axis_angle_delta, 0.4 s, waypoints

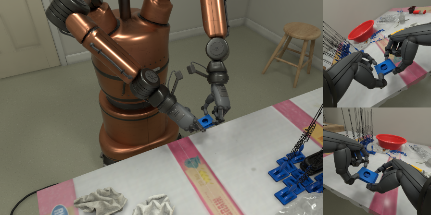R 647 0 97, 1 68 -74, 100 -1 0, 22, tips 12 15 105, 12 60 105, 5 38 53, -8 36 47. L 643 35 103, -2 -35 -94, -100 -3 3, 17, tips 14 -19 90, 14 -61 91, 5 -37 57, -8 -35 50. Camera 1110 -352 678, -67 32 -67, 43 90 0

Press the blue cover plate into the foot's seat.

right rotation: -0.09 0.12 -0.99 0.5; gripper: 0.8; thumb: 0.1 1.0 -0.2; index: 0.1 -1.0 -0.2; middle: 0.0 0.0 0.0; ring: 0.0 -0.1 0.1
left position: 0.1 -0.2 -0.2; rotation: -0.18 -0.92 -0.35 1.9; gripper: 1.4; thumb: 0.0 -0.2 -0.1; index: 0.0 0.3 -0.1; middle: 0.0 0.0 0.0; ring: 0.0 0.0 0.0
